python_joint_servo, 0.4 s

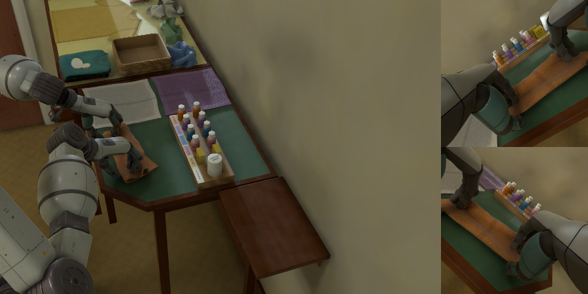R joints 55 43 -77 135 -2 -81 70, 480 -27 33, 16 1 -99, 96 25 16, 27, tips 22 35 153, 30 83 154, 6 81 154. L joints 19 47 -39 140 -6 -77 57, 460 158 32, 16 1 -99, -99 3 -16, 27, tips 22 -33 153, 29 -80 154, 6 -81 154. Torso joints 489. Base. Camera 379 -1128 1134, 26 68 -68, 94 -33 3
right.servo_j([0.960, 0.758, -1.352, 2.356, -0.039, -1.420, 1.217])
right.gripper.move(0.027)
right.move_thumb(0.022, 0.035, 0.153)
right.move_index(0.030, 0.083, 0.154)
right.move_middle(0.006, 0.081, 0.154)
left.servo_j([0.332, 0.815, -0.682, 2.448, -0.100, -1.344, 0.995])
left.gripper.move(0.027)
left.move_thumb(0.022, -0.033, 0.153)
left.move_index(0.029, -0.080, 0.154)
left.move_middle(0.006, -0.081, 0.154)
torso.move(0.489)
base.move(0.000, 0.000, 0.000)

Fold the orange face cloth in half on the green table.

right.servo_j([0.951, 0.758, -1.359, 2.340, -0.054, -1.401, 1.223])
right.gripper.move(0.028)
right.move_thumb(0.022, 0.034, 0.153)
right.move_index(0.030, 0.082, 0.154)
right.move_middle(0.006, 0.082, 0.154)
left.servo_j([0.322, 0.810, -0.686, 2.428, -0.115, -1.322, 1.000])
left.move_thumb(0.022, -0.034, 0.154)
left.move_index(0.029, -0.082, 0.155)
left.move_middle(0.006, -0.082, 0.155)
